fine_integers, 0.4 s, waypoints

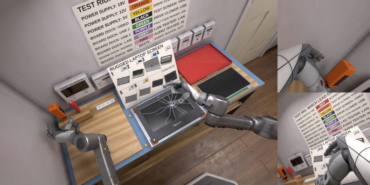R 663 45 1040, 37 87 -32, 91 -27 31, 46, tips 12 8 133, 16 94 134, 7 47 80, -11 43 71. L 834 591 984, 94 0 -34, 0 -100 1, 104, tips 9 9 133, 25 -112 135, 6 -111 135, -12 -112 131. Base. Camera 335 300 1726, 51 -17 -85, -46 -88 -10
66301,4519,103952,-16281,-15185,-14598,4577,1175,830,13296,1607,9359,13423,703,4695,7996,-1069,4339,7114,83400,59106,98410,25671,129,18005,10368,898,852,13330,2460,-11155,13515,643,-11118,13532,-1162,-11211,13121,0,0,0

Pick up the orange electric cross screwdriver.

66322,4498,103939,-16282,-15183,-14596,4636,1178,794,13237,1614,9333,13422,705,4707,7960,-1068,4354,7082,85778,59247,98491,25810,389,18089,7102,1217,-920,13396,2496,-9527,13510,638,-9365,13531,-1157,-9460,13122,-5,5,0
